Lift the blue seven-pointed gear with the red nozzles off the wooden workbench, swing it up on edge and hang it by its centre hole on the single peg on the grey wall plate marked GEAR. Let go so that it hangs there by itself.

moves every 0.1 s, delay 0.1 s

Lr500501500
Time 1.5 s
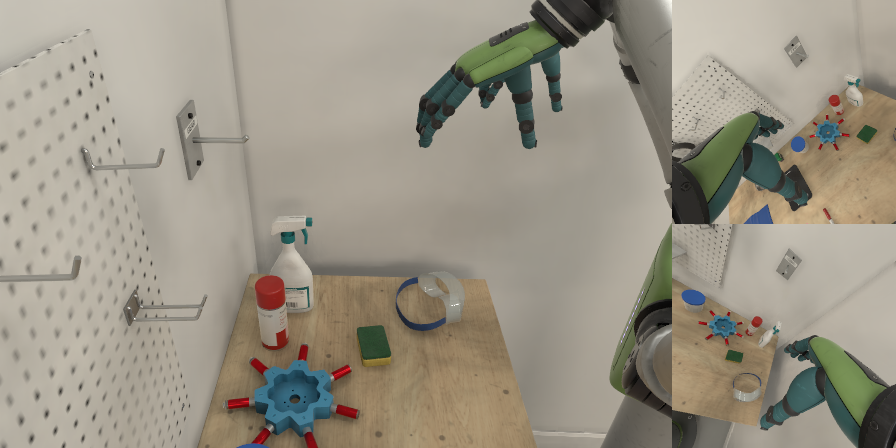C533 R579577459500600499402500522096t515488623i521606624m504606625r487607622l472604602e656573507 L542561389500600501598500479096t515512623i521394624m504394625r487393622l472396602e585567320

L499506499500501501500t500494501i500506501m500506500r500506500l500504502
L496515498501503501500t500489501i500511501m500512500r500512500l500509504
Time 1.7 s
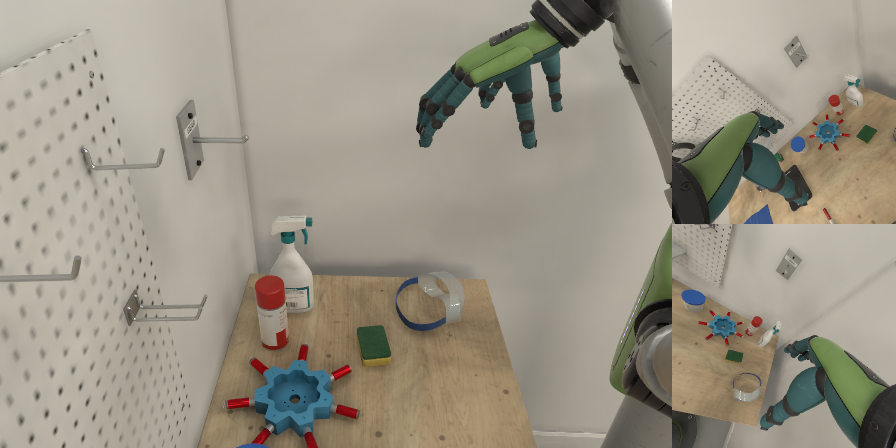C533 R579577459500600499402500522096t515488623i521606624m504606625r487607622l472604602e656573507 L542561389500600501598500478096t515512623i521395624m504394625r487394622l472396602e585567320

L493526495503505502500t500488501i500512501m500512500r500512500
L490535493504507504500t500487500i500512500m500512500r500512500
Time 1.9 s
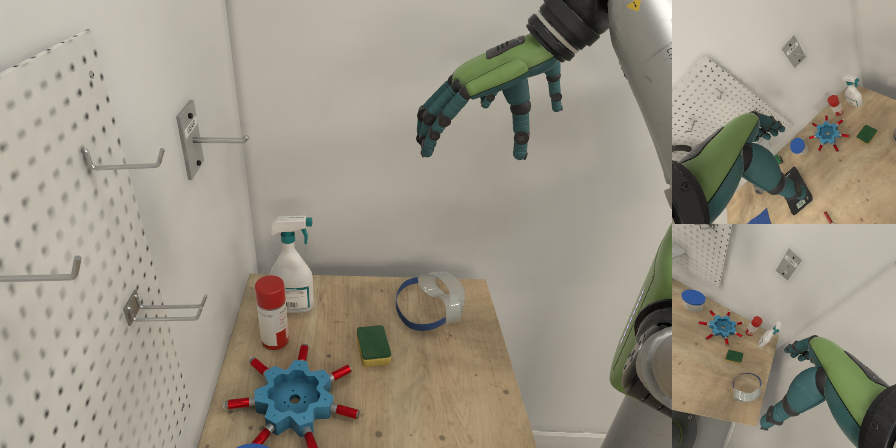C533 R579577459499600499402500522096t515488623i521606624m504606625r487607622l472604602e656573507 L541566388499600502597502476086t515504624i521403626m504402625r487402622l472402605e583569318

L488543491505509505500t500488500i500511500m500512500r500512500l501506503
L486549491505510505500t500488500i500511500m500512500r500512500l501510503
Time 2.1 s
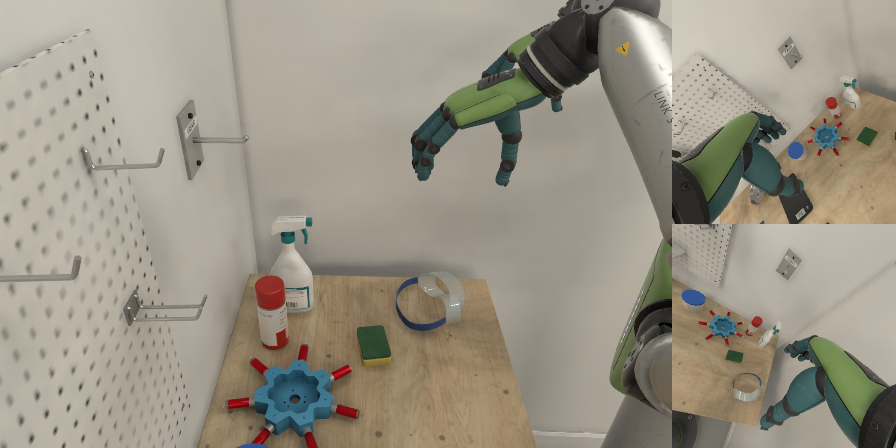C533 R579577459499600499402500522096t515488623i521606624m504606625r487607622l472604602e656573507 L538574387495600505595506470072t515496624i521410626m504409625r488409622l472405606e580575311

L486551491505510504500t500494500i500505500m500507500r500507500l501510503
L486551492505510505500t500490500i500504500m500501500r500504500l500509501
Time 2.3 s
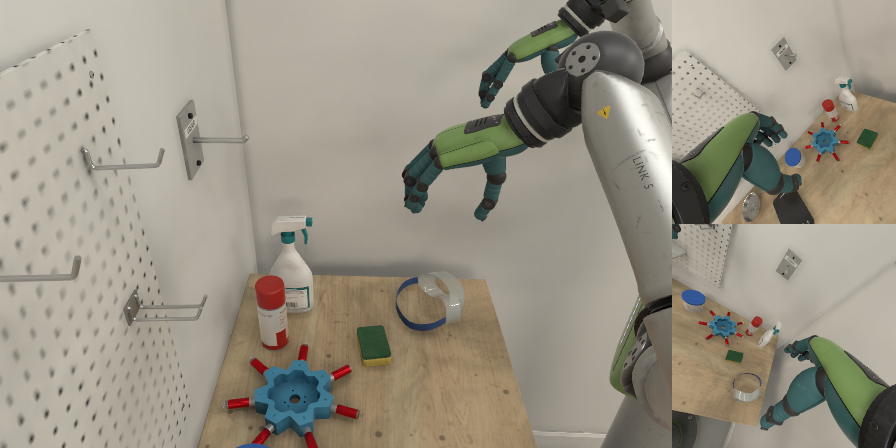C533 R579577459499600499402500522096t515488623i521606624m504606625r487607622l472604602e656573507 L535585385492599510592511463058t515489624i521417626m504417625r488417622l473412609e576585304

L485551493505510505500t500499500m500502500r500502500l500502500
L484550495504510504500t500497500i500504500m500504500r500503500l500503500
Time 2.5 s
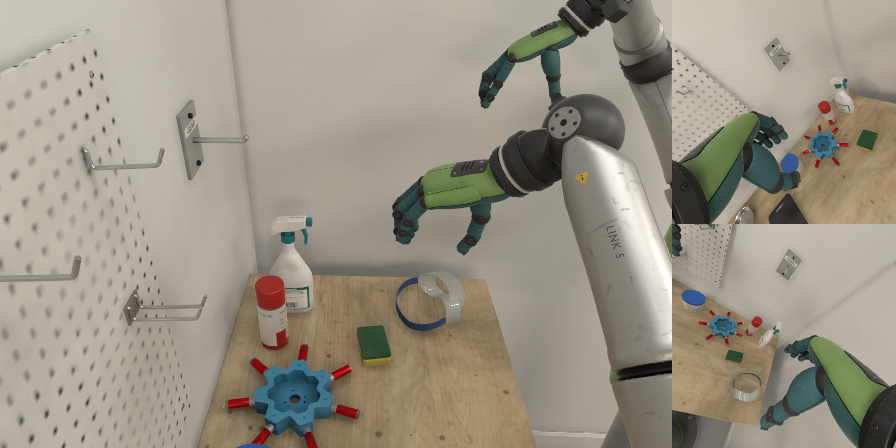C533 R579577459499600499402500522096t515488623i521606624m504606625r487607622l472604602e656573507 L532597384489598514589516457052t515485624i521419626m504417625r488419622l473417610e570598298

L483550497503510504500t500492499i500506499r500503500l500503500
L483550500503510504500t501479496i500512498m500507499
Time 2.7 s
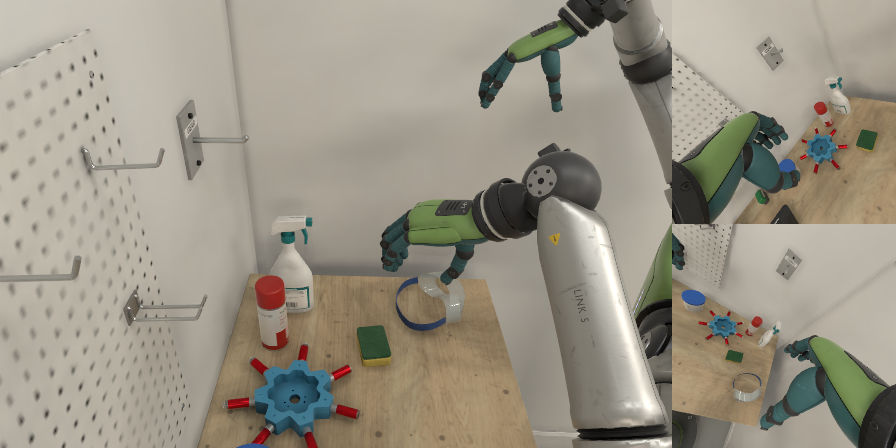C533 R579577459499600499402500522096t515488623i521606624m504606625r487607622l472604602e656573507 L528608383487598518585520451050t515485624i521421626m504420625r488420622l473417609e564614295

L482551502502510503500t500497500i500502500m500502500
L480550503501510502500t500507501i500497501e487570513
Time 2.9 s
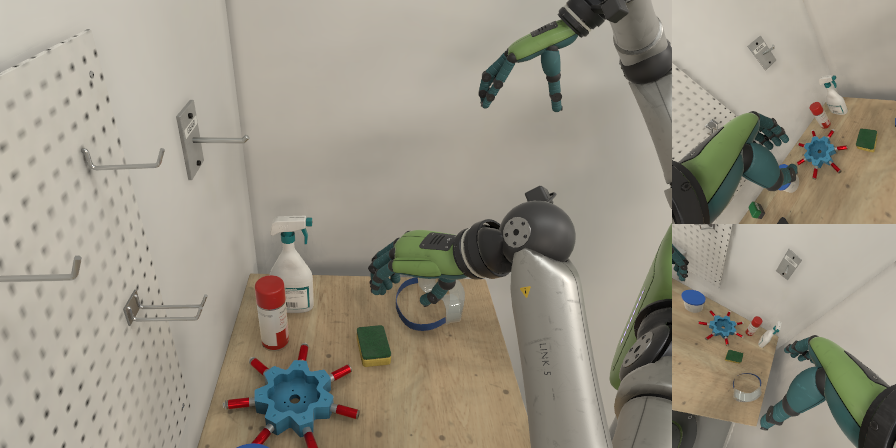C533 R579577459499600499402500522096t515488623i521606624m504606625r487607622l472604602e656573507 L524619383486597521580524445032t516473623i521428624m504424625r488422622l473420609e558631295

L479549506500509502500m500498500e496561513
L478548508499509502500e501551512
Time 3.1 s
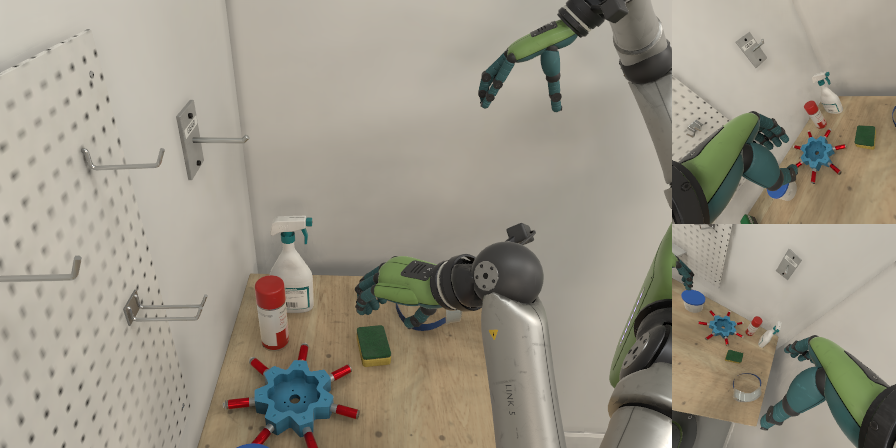C533 R579577459499600499402500522096t515488623i521606624m504606625r487607622l472604602e656573507 L520630384487596523575525439041t515480624i521424625m504423625r488422622l473420609e555647299

L477547511499509501500m500499500e504541510
L476547513498509500500
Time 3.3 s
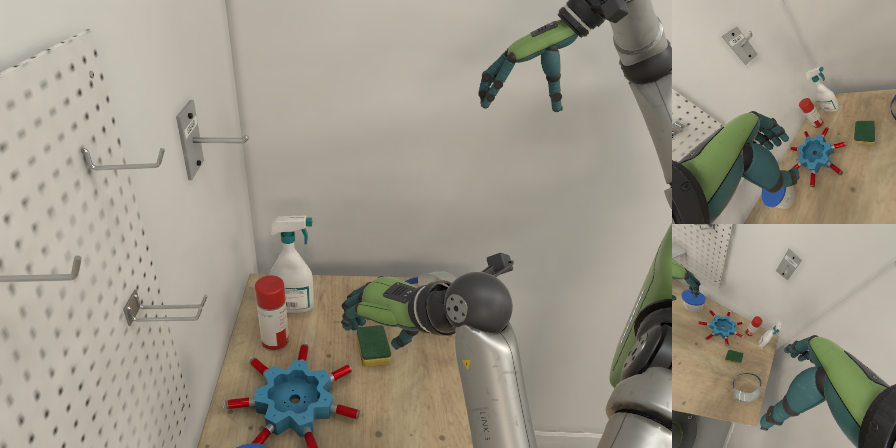C533 R579577459499600499402500522096t515488623i521606624m504606625r487607622l472604602e656573507 L515640387487596523570525434046t515483624i521423626m504423625r488422622l473420609e555658301

L476545516497509500500
L475544519496509500500
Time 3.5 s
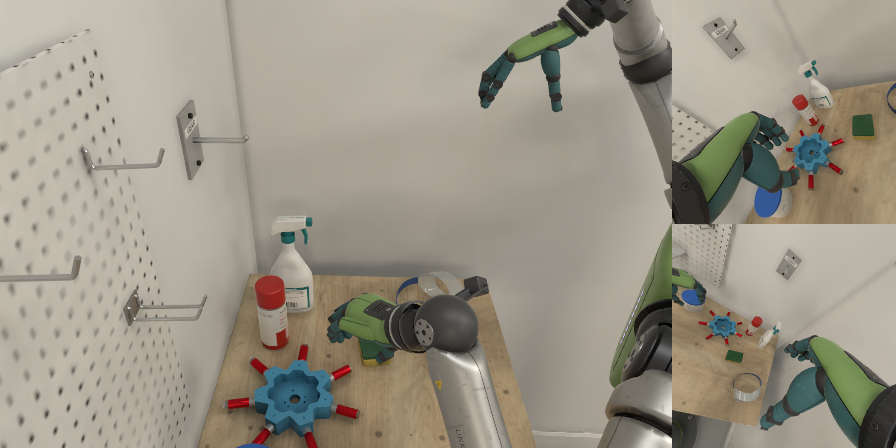C533 R579577459499600499402500522096t515488623i521606624m504606625r487607622l472604602e656573507 L509651390489597522566524429046t515484624i521423626m504422625r488422622l473420609e556665303

L474541521496508500500
L473539523495508499500e488490507
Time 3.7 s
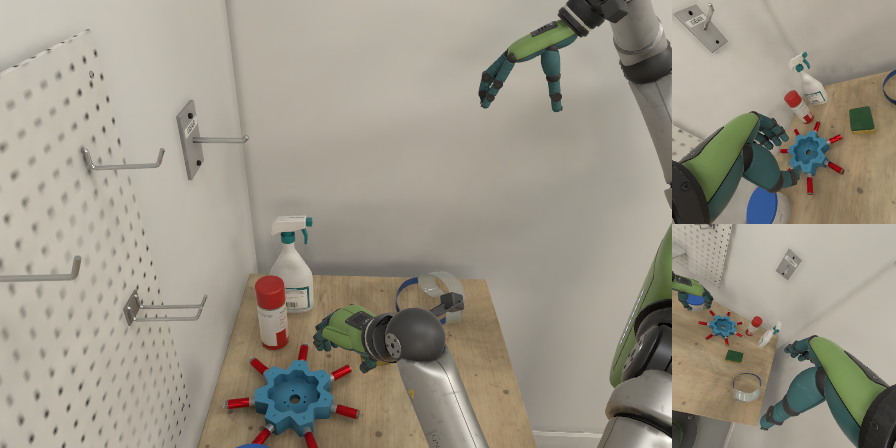C533 R579577459499600499402500522096t515488623i521606624m504606625r487607622l472604602e656573507 L504660394491598520561521424046t515484624i521423626m504422625r488422622l473420609e556666303

L472539526494507499500e481497519
L471537528493507498500e477512532
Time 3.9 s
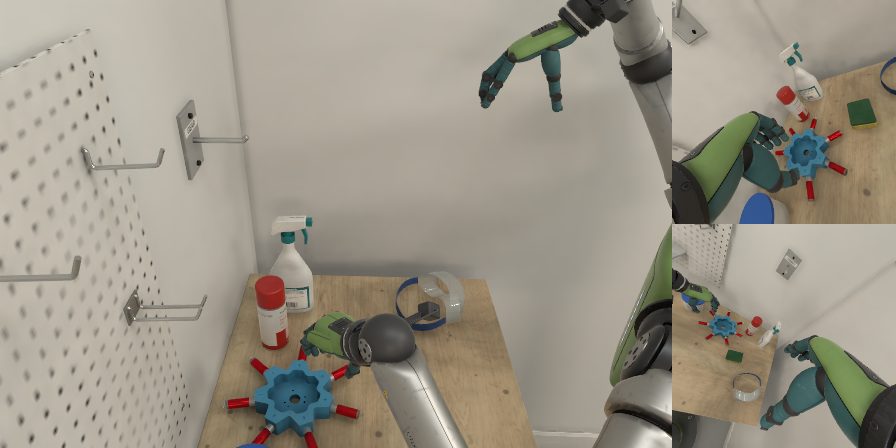C533 R579577459499600500402500522096t515488623i521606624m504606625r487607622l472604602e656573507 L498669399493598516556517419046t515484624i521423626m504422625r488422622l473420609e554664305

L471534530493507498500e475521544
L471533533492506498500
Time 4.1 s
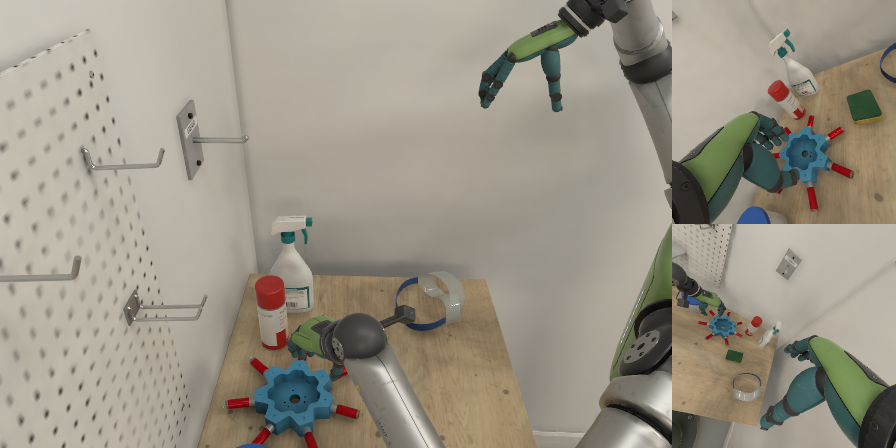C533 R579577459499600500402500522096t515488623i521606624m504606625r487607622l472604602e656573507 L492677405495599511552512415046t515484624i521423626m504422625r488422622l473420609e549666312

L471532535491506498500
L471530536490506497500
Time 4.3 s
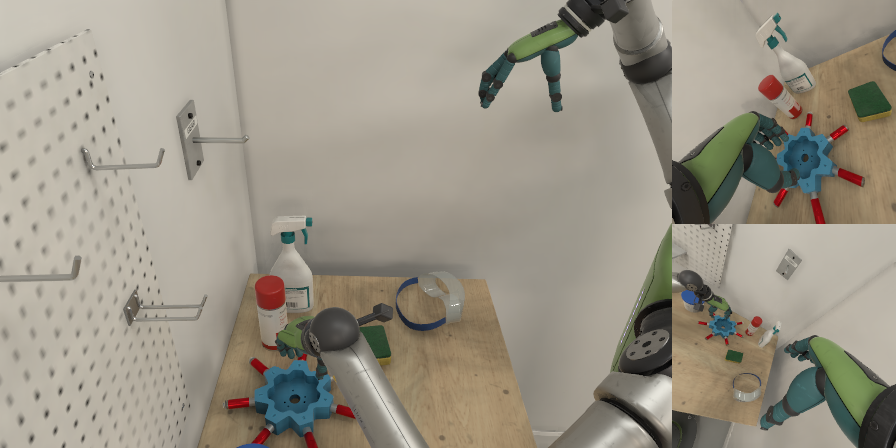C533 R579577459499600500402500522096t515488623i521606624m504606625r487607622l472604602e656573507 L486685412498600504548505412046t515484624i521423626m504422625r488422622l473420609e543671322

L473528534490505497500
L474526532491505498500
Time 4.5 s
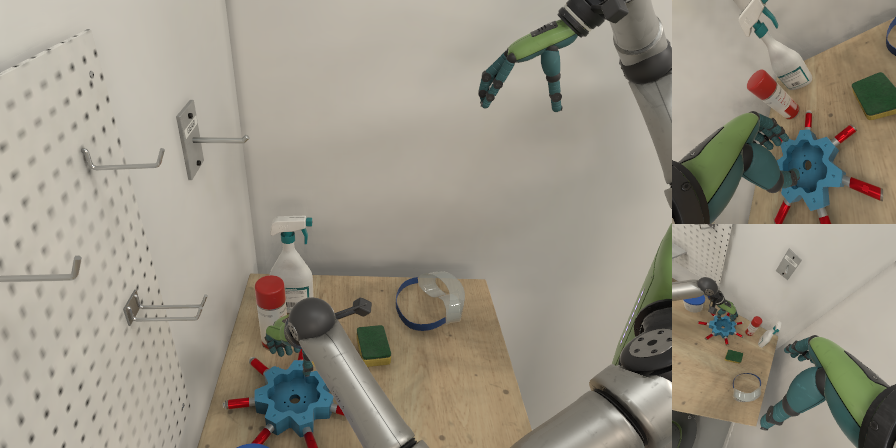C533 R579577459499600500402500522096t515488623i521606624m504606625r487607622l472604602e656573507 L480691420501600497543497410046t515484624i521423626m504422625r488422622l473420609e538673335

L478521526492504499500
L484516519494502499500
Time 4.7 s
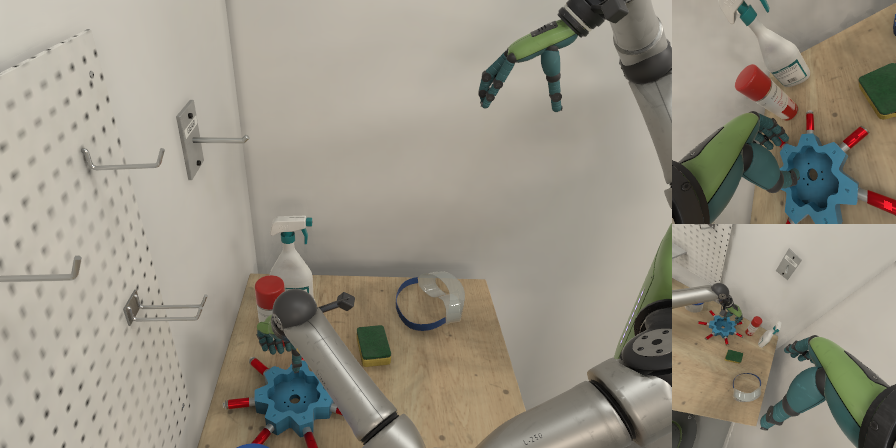C533 R579577459499600500402500522096t515488623i521606624m504606625r487607622l472604602e656573507 L475697427502599490539490409046t515484624i521423626m504422625r488422622l473420609e535673346

L490509511497501500500
L496503504
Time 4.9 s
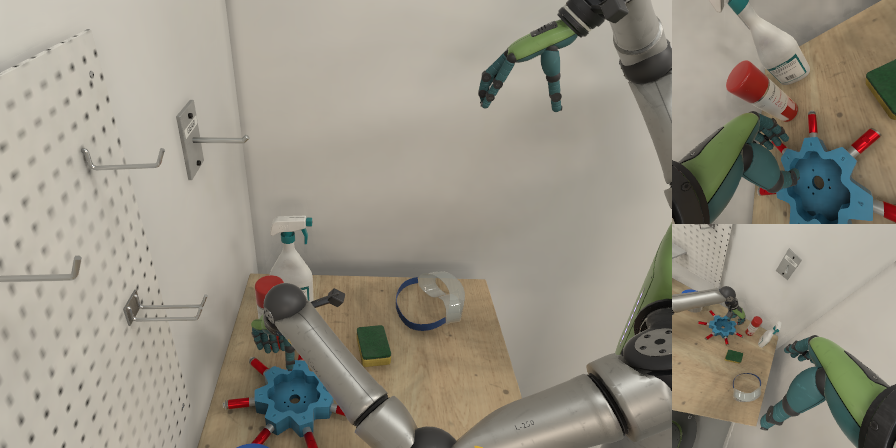C533 R579577459499600499402500522096t515488623i521606624m504606625r487607622l472604602e656573507 L472700430503599486538486409046t515484624i521423626m504422625r488422622l473420609e533672354

hold
hold
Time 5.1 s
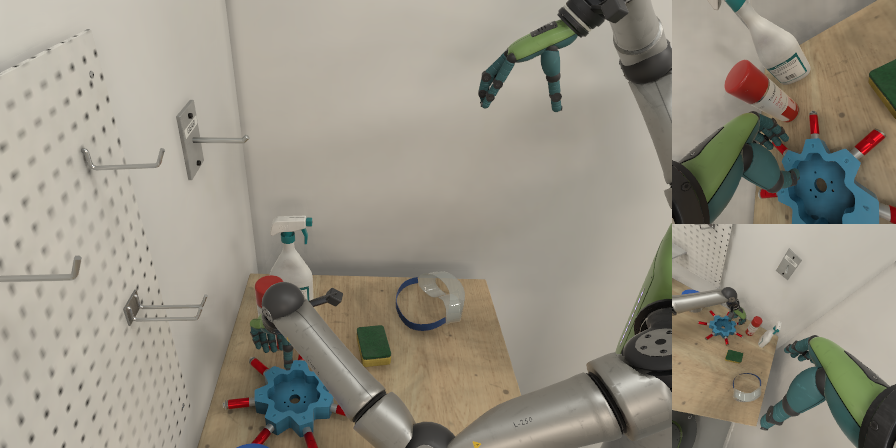C533 R579577459499600499402500522096t515488623i521606624m504606625r487607622l472604602e656573507 L472700431502599486538486408046t515484624i521423626m504422625r488422622l473420609e533672356

L500500500500500500500
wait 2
L500501500
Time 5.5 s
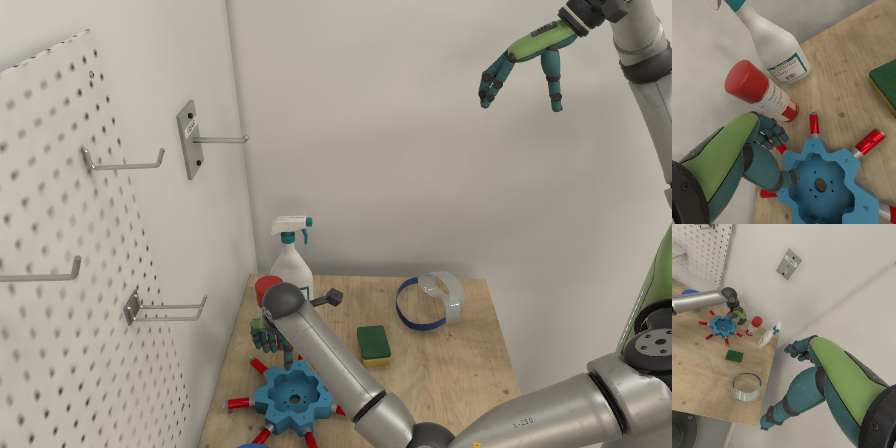C533 R579577459499600499402500522096t515488623i521606624m504606625r487607622l472604602e656573507 L472700431502599486538486408046t515484624i521423626m504422625r488422622l473420609e533672356

L502509502
L503518504500501500500
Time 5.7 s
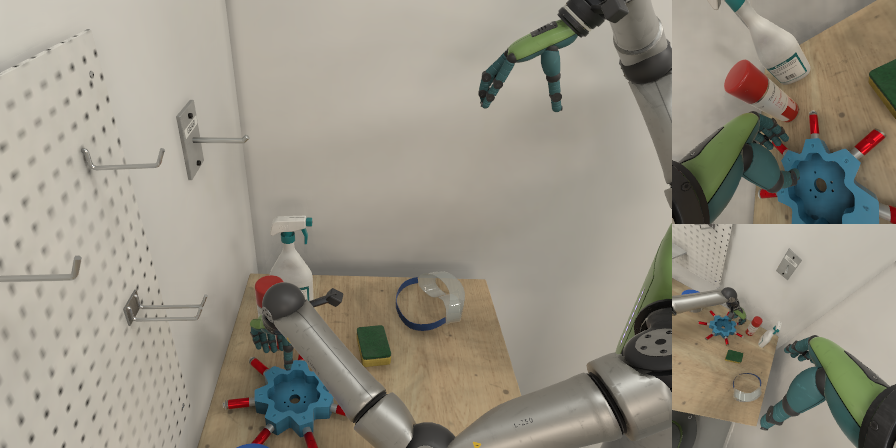C533 R579577459499600499402500522096t515488623i521606624m504606625r487607622l472604602e656573507 L472701431502599486538486408046t515484624i521423626m504422625r488422622l473420609e533672356

L503521503
L502521502t500497500i500503500m500503500r500503500l500501500
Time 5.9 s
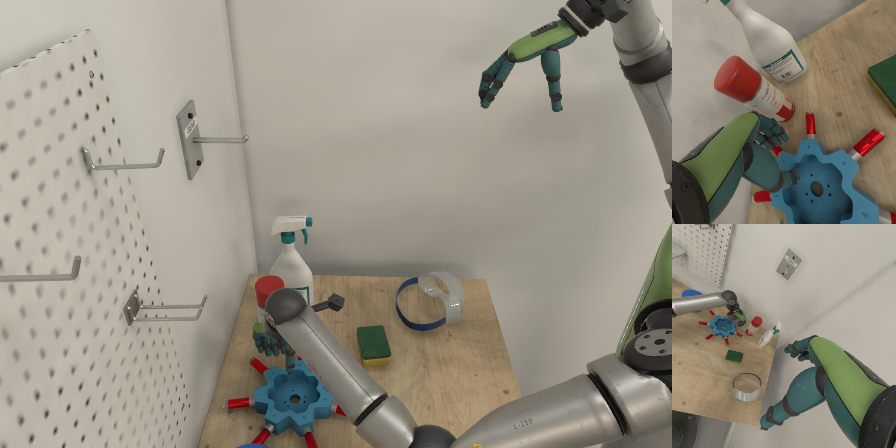C533 R579577459499600499402500522096t515488623i521606624m504606625r487607622l472604602e656573507 L472705432502599486537486408046t515484624i521423626m504422625r488422622l473420609e534674356

L501519501t500495500i500506500m500505500r500505500l500504500
L500516500t500495500m500505500r500505500
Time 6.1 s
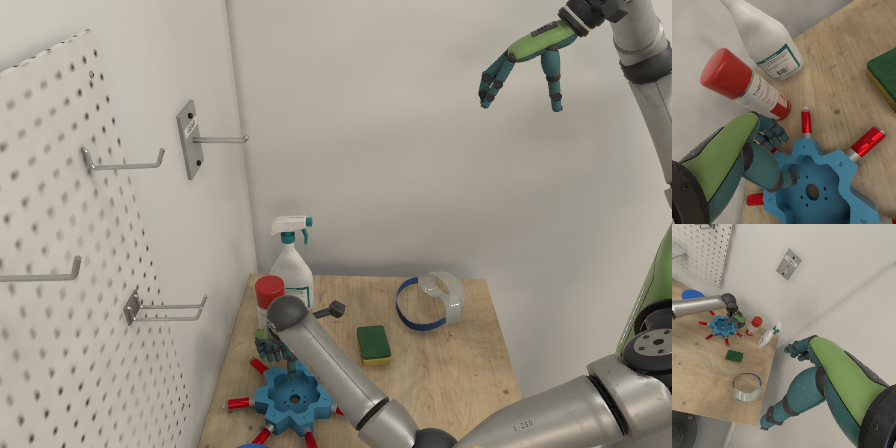C533 R579577459499600499402500522096t515488623i521606624m504606625r487607622l472604602e656573507 L473710432502599486537486408044t515482624i521424626m504424625r488423622l473420609e535676356

L500514499t500495500i500506500m500505500r500505500l500504500
L500511500t500496500i500506500m500505500r500505500l500504500
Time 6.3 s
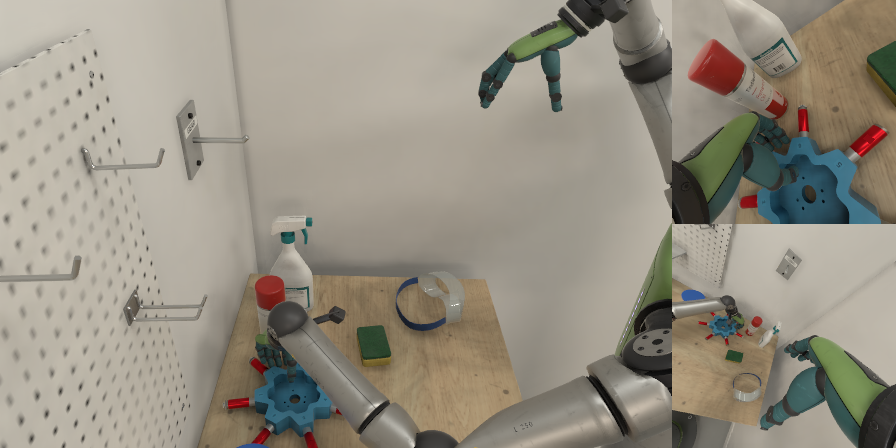C533 R579577459499600499402500522096t515488623i521606624m504606625r487607622l472604602e656573507 L473713432502599486537486408037t515479624i521428626m504427625r488427622l473423609e535677356

L500507501t500496500i500506500m500505500r500505500l500504500
L500503500t500496500i500506500m500505500r500505500l500504500
